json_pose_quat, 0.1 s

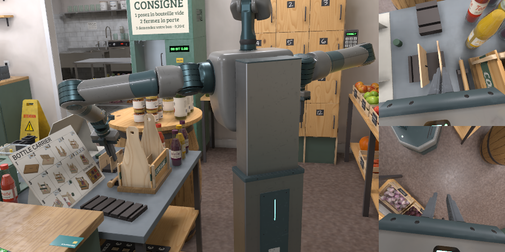R 491 -490 154, 0 0 -100, 98 20 0, 30. L 496 531 70, 33 -21 -92, -53 -85 0, 4. Base. Camera -1308 598 724, 93 -24 -28, -26 -96 -5
{"right": {"position": [0.491, -0.490, 0.154], "rotation": [0.001, 0.633, 0.774, -0.001], "gripper": 0.030}, "left": {"position": [0.496, 0.531, 0.070], "rotation": [0.055, 0.942, -0.268, 0.192], "gripper": 0.004}, "base": [0.000, 0.000, 0.000]}

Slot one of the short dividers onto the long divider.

{"right": {"rotation": [0.000, 0.633, 0.774, 0.000]}, "left": {"position": [0.496, 0.531, 0.077], "gripper": 0.000}}
